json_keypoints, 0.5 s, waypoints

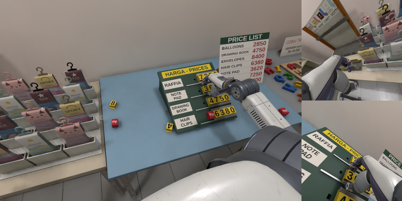R 438 -563 99, 33 -9 -94, 90 -26 34, 37, tips 15 21 124, 24 73 126, 6 73 125, -10 42 56, -22 42 51. L 470 390 207, 0 1 -100, -97 -25 0, 37, tips 15 -20 124, 24 -73 125, 6 -73 125, -10 -41 66, -21 -39 59. Base. Head -31 49. Camera 117 -40 637, 56 -33 -76, -51 -86 0
{"right": {"points": [398.1, -552.6, 211.6, 412.2, -555.7, 89.1, 463.5, -570.3, 108.5], "thumb": [15.2, 21.1, 124.1], "index": [23.8, 72.7, 125.6], "middle": [6.1, 72.9, 125.3], "ring": [-10.4, 42.4, 56.1], "little": [-21.7, 41.6, 51.1]}, "left": {"points": [469.7, 389.1, 326.6, 442.1, 382.6, 206.5, 497.5, 397.1, 206.6], "thumb": [14.7, -20.4, 124.2], "index": [23.7, -72.7, 125.0], "middle": [6.2, -72.8, 125.2], "ring": [-9.9, -40.5, 65.9], "little": [-21.1, -39.3, 59.2]}, "base": [0.0, 0.0, 0.000], "head": [-0.535, 0.862]}

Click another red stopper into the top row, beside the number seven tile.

{"right": {"points": [340.6, -603.6, 234.3, 341.3, -603.0, 109.9, 401.9, -620.2, 127.3], "thumb": [15.2, 16.6, 124.2], "index": [23.9, 77.2, 125.6], "middle": [6.1, 76.6, 125.3], "ring": [-10.2, 40.2, 63.7], "little": [-20.8, 39.3, 57.6]}, "left": {"points": [469.7, 389.3, 326.5, 442.0, 382.7, 206.5, 497.6, 397.2, 206.6], "thumb": [14.9, -20.9, 124.2], "index": [23.7, -72.4, 125.0], "middle": [6.2, -72.5, 125.2], "ring": [-10.0, -40.4, 65.1], "little": [-21.2, -39.4, 58.4]}, "base": [0.0, -0.1, 0.000], "head": [-0.533, 0.862]}
